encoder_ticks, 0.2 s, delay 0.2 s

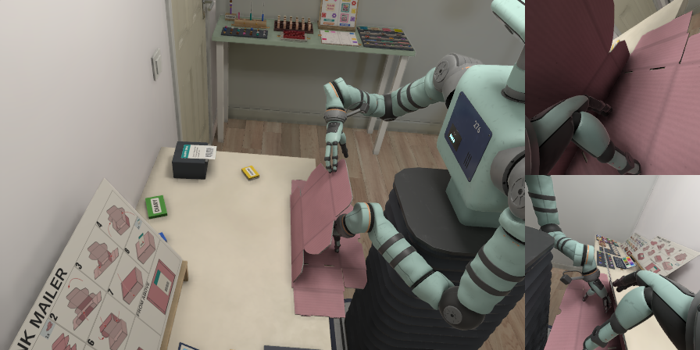R joints 16 42 -13 125 114 -97 23, 315 -137 211, -31 29 -90, 49 86 11, 81, tips 13 -10 103, 18 90 104, 4 90 106. L joints 10 13 -48 106 18 -79 53, 346 2 13, 2 -1 -100, -91 42 -3, 81, tips 13 8 103, 18 -89 104, 3 -91 106. Torso joints 334. Base. Camera 540 779 907, 0 -77 -64, -100 -4 6
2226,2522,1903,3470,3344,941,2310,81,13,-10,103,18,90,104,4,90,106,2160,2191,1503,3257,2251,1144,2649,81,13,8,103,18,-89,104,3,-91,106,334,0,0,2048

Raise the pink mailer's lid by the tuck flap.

2288,2505,1911,3363,3363,982,2392,81,13,-10,103,19,90,104,4,90,106,2164,2189,1505,3244,2266,1140,2646,70,13,6,103,18,-89,104,5,-83,107,334,0,0,2048
